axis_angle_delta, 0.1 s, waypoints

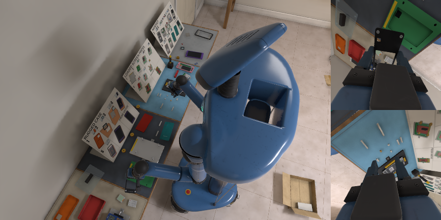R 400 -330 145, 34 -13 -93, 87 -32 37, 50. L 401 333 142, 34 12 -93, -88 -32 -36, 67. Base. Camera 28 585 1518, 23 -47 -85, -93 -37 -4

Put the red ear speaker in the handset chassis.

right position: 0.0 -0.1 0.0; rotation: 0.98 -0.13 0.11 0.1
left position: 0.0 -0.1 0.0; rotation: 0.18 0.92 -0.34 0.3; gripper: 5.8
base: -0.1 -3.7 0.0
